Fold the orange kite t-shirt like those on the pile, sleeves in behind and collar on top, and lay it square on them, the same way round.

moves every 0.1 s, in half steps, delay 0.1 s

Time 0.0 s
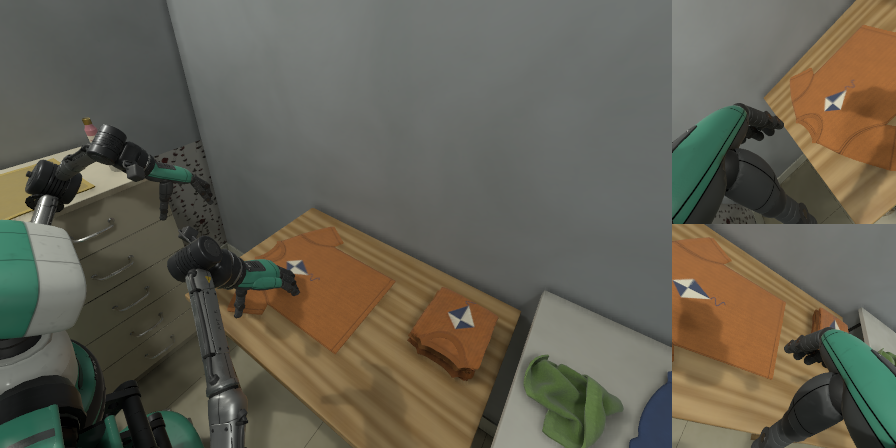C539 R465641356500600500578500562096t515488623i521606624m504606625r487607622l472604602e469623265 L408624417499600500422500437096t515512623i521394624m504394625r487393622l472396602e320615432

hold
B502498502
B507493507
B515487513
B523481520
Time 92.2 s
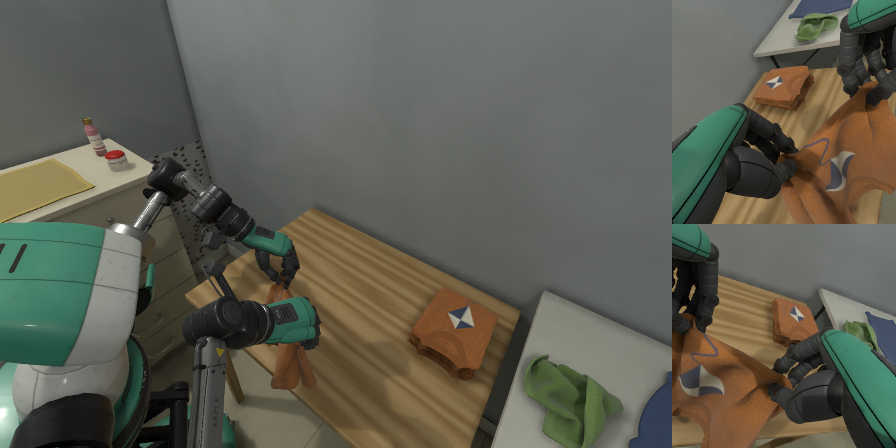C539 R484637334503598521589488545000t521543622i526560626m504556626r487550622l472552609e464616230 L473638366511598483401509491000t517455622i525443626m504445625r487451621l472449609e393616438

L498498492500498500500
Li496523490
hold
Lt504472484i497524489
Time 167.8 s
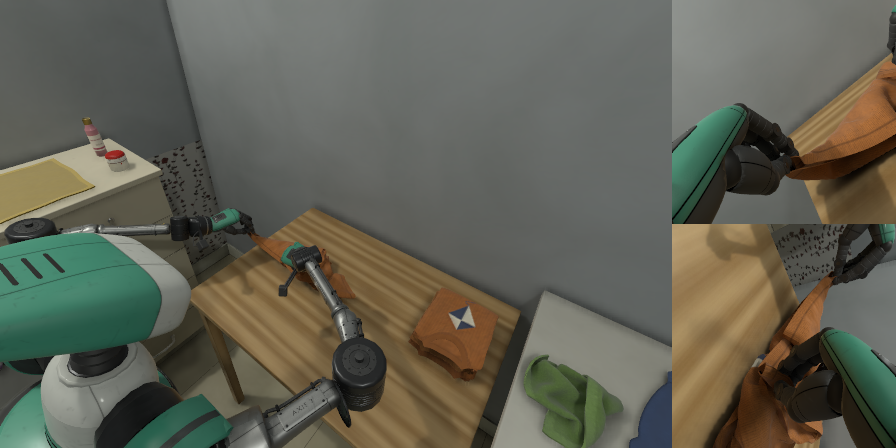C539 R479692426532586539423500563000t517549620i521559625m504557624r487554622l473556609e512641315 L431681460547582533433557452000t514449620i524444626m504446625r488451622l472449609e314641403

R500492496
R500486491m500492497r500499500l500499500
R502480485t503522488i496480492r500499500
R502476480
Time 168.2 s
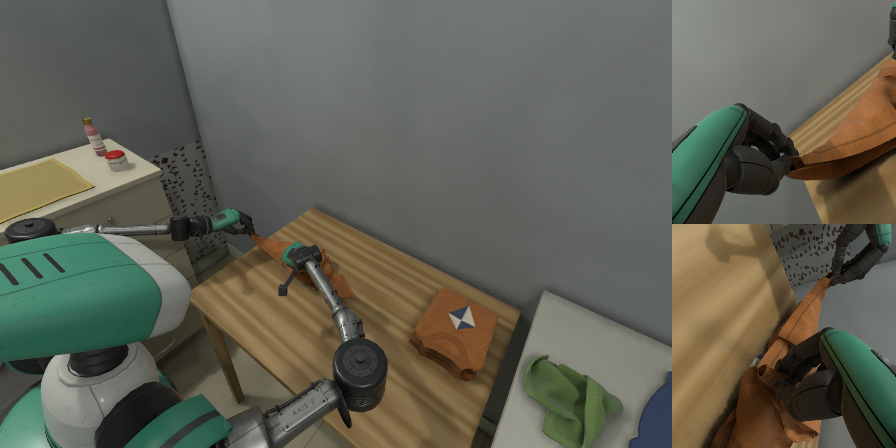C539 R479690425532586539423500563000t516550620i524558625m504557624r487554622l473555609e512641314 L431681460547582533433557452000t514449620i524444626m504446625r488451622l472449609e314641403

R504472480m501491496r500499500l499499500
R503470479t503522487i495480491r500498500
R503470479t503523487m501491496l500499500
R502472480i497479491l500499500
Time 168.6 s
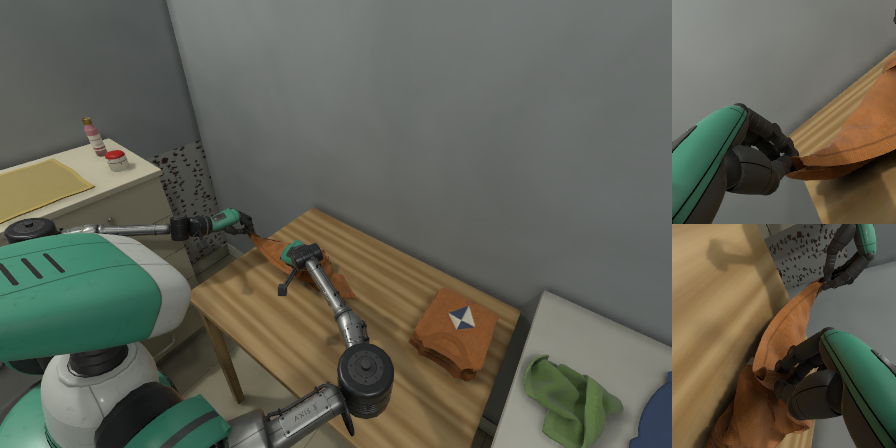C539 R480684420532586539423500563000t515550620i520559626m504556624r487552622l472554609e515638310 L431681460547582533433557452000t514449620i524444626m504446625r488451622l472449609e314641403

R501478482
R502482485
R500488491e502488492
Ri503476490
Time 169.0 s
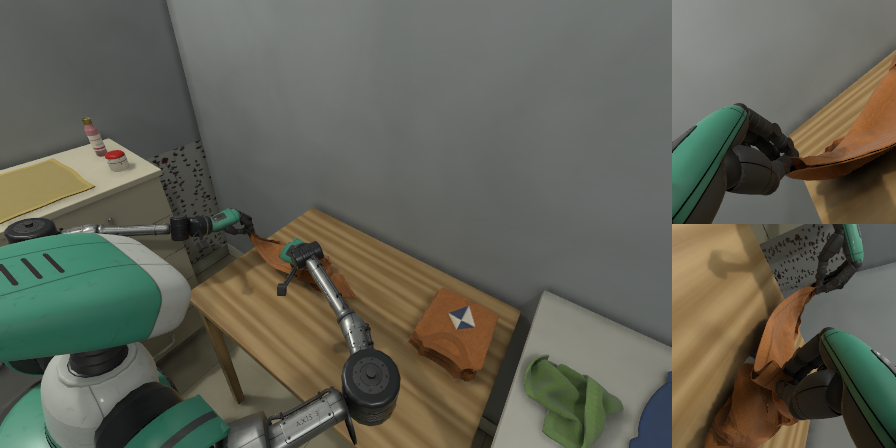C539 R480680417532586539422500563000t515550620i517561626m503556625r487551622l472553609e516637307 L431681460547582533433557452000t514449620i524444626m504446625r488451622l472449609e314641403

hold
hold
hold
Rt502523486m501492496
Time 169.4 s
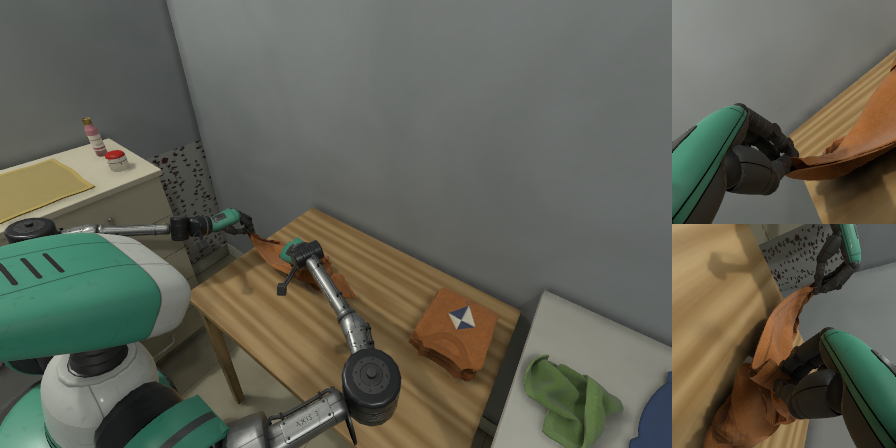C539 R480680417532586539423500563000t518550621i521561626m504554624r487551622l472553609e516636307 L431681460547582533433557452000t514449620i524444626m504446625r488451622l472449609e314641403

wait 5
R507488495497504510500 L504486497501498498500
R515476490495508518500 L507474495
R520470488495510522500 L510468494503496499500
R520470488495510522500 L510466494
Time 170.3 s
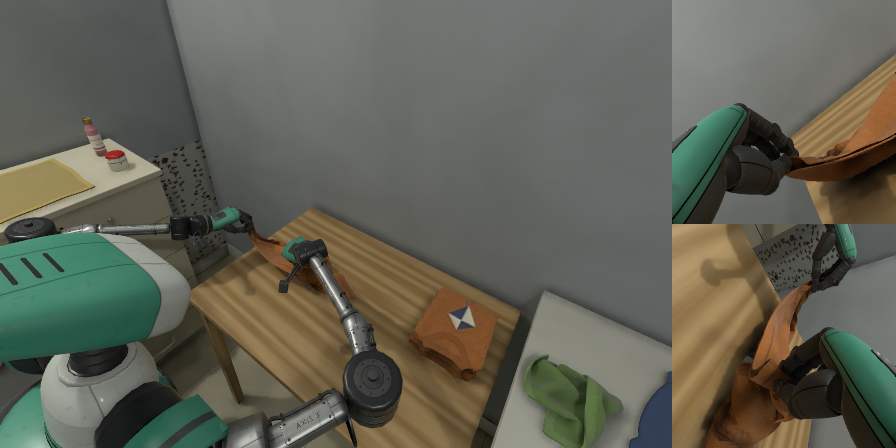C539 R482677416526590536425495566000t518550621i521561626m504554624r487551622l472553609e516636305 L432678459547581534435558452000t514449620i524444626m504446625r488451622l472449609e314640403

R522470489495510522500 L511466492501498498500
R519468490495510522500 L513466493501496498500
R519466490495510522500 L513464493501496498500
R522464489495510522500 L513462493501498498500
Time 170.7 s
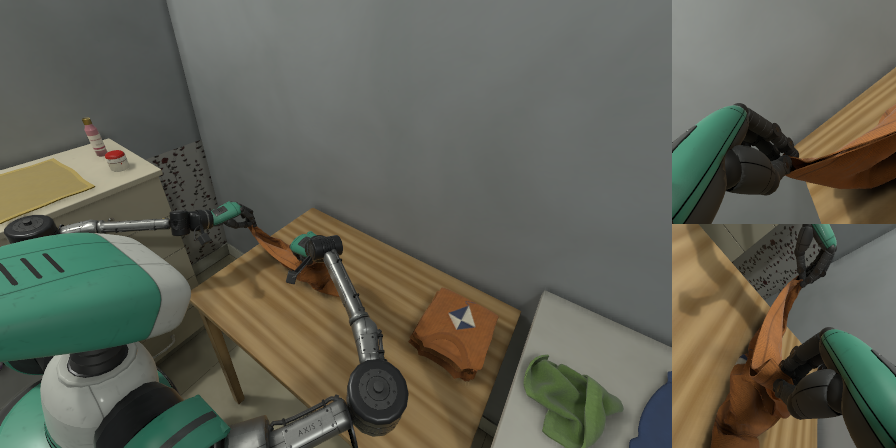C539 R485671413515594531431487571000t518550621i521561626m504554624r487551622l472553609e517636303 L434672458547581536436559450000t514449620i524444626m504446625r488451622l472449609e315639404

R522464489496510520500 L513460493501498498500
R524464490496510520500 L515460494501496498500
R524464490493510521500e502490492 L515460494503496499500
R524462490493512521500 L515458494503496499500
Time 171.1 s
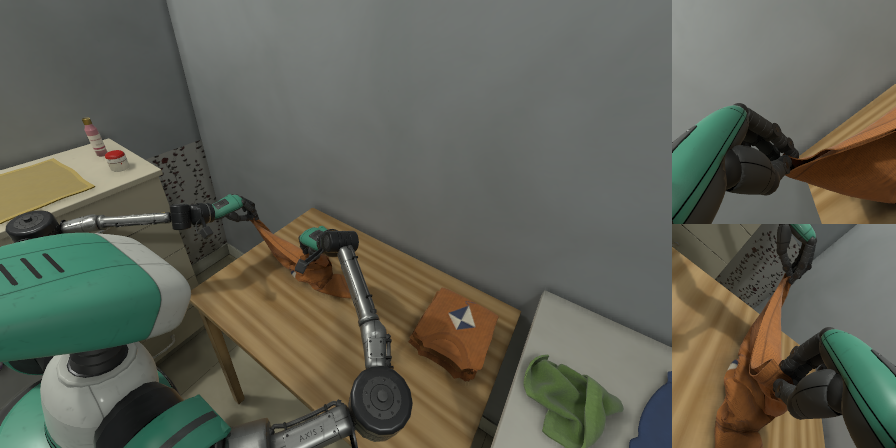C539 R490664411502596527439480577000t518550621i521561626m504554624r487551622l472553609e518636300 L437664457547580538438560449000t514449620i524444626m504446625r488451622l472449609e317637405

R523460492495512522500 L516458493501498498500
R523458492495510522500 L517456494501498498500
R524460490495512522500 L517456494501496498500
R526458490497514521500 L518454492502494497500
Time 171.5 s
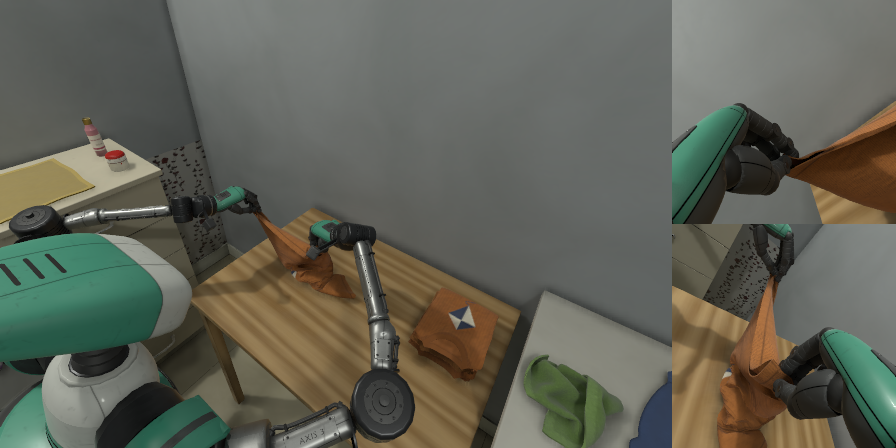C539 R495655409486597522451474583000t518550621i521561626m504554624r487551622l472553609e518635299 L441654456546579540440561448000t514449620i524444626m504446625r488451622l472449609e321633407

R528454490499516522500 L521450491504492497500
R528452490499516522500 L521448491503492499500
R530450491499516522500e501486487 L524446490503494499500
R530448491499516522500 L525446491502494497500
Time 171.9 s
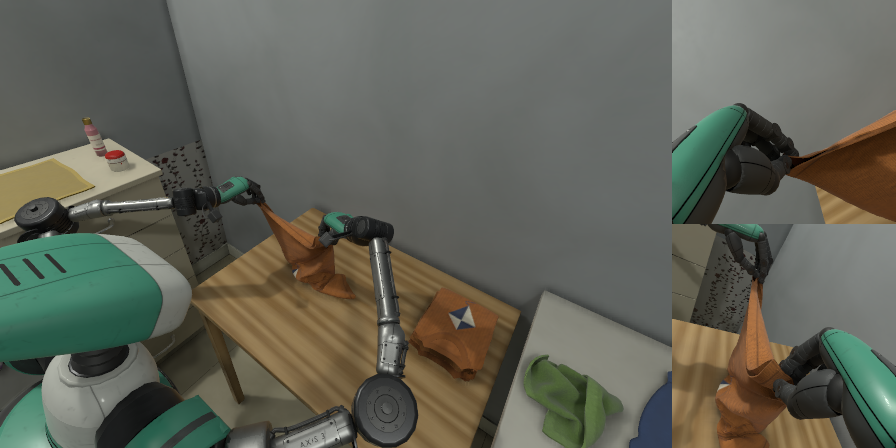C539 R500645407473593523466468588000t518550621i521560626m504554624r487551622l472553609e519633296 L445643455545578544444563446000t515449620i524444626m504446625r488451622l472449609e326627409

R530448491499516522500 L525444491502494497500
R530448491497514521500 L524444490501494498500
R532446492497514521500 L524442493503492499500
R529448493498516524500 L524442493503492499500
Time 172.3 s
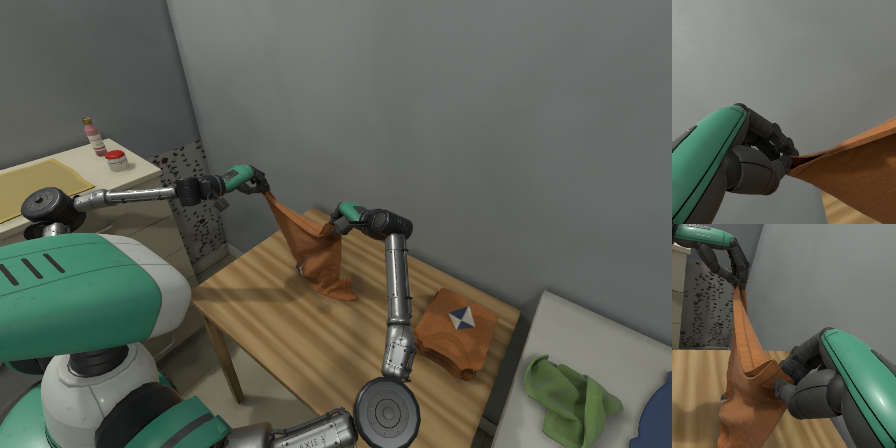C539 R507634406461588526482465592000t518550621i521561626m504554624r487551622l472553609e519631296 L451631453544576547447564445000t515449620i524444626m504446625r488451622l472449609e332621411

R529448493498516524500 L524444493504494497500
R529448493499516522500 L523444492502494497500
R525450496499516522500e497482496 L520446493502492497500
R524454495497516521500 L519448495503492499500
